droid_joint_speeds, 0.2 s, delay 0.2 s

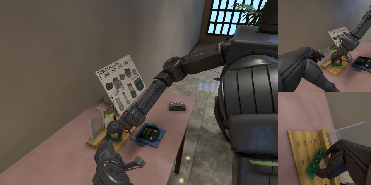R joints 64 10 -112 76 14 -58 68, 547 -1 29, 24 -32 -92, 86 50 5, 21, tips 13 16 105, 13 63 105, 5 36 62, -8 34 56, -18 33 50. L joints -21 25 15 124 79 -61 -21, 379 197 181, 9 -61 -78, -87 34 -36, 81, tips 13 10 103, 18 -89 104, 3 -89 105, -11 -90 102, -24 -88 86. Torso joints 831. Base. Camera 121 520 630, 43 -77 -47, -88 -48 0

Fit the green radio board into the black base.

[0.00, 0.00, 0.00, -0.01, 0.00, 0.01, -0.01, 0.74, 0.000, 0.000, 0.000, 0.000, 0.000, 0.000, 0.000, 0.000, 0.000, 0.000, 0.000, 0.000, 0.000, 0.000, 0.000, 0.01, 0.00, -0.01, -0.01, 0.00, 0.00, 0.00, 0.00, 0.000, 0.000, 0.000, 0.000, 0.000, 0.000, 0.000, 0.000, 0.000, 0.000, 0.000, 0.000, 0.000, 0.000, 0.000, 0.000, 0.000, 0.000, 0.00]
